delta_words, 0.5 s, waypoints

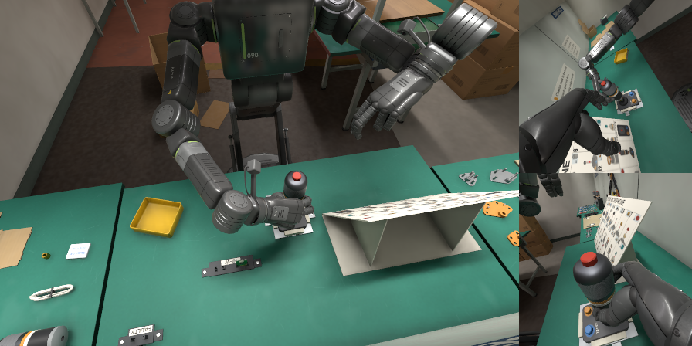R 79 597 351, 24 70 67, 94 0 -33, 50, tips 15 14 124, 24 79 126, 6 79 125, -10 43 56, -22 42 51. L 258 414 438, 0 100 0, 91 0 42, 75, tips 15 -2 124, 23 -92 125, 6 -92 125, -10 -40 66, -22 -39 59. Base. Camera 734, -2 81 59, 100 2 0

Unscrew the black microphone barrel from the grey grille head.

R left 1 away 1 ccw 3 open 16t500492500i500509500m500510500r500498503l501498502 L away 1 open 1t500500500i500500500m500500500l500500499 B500500500
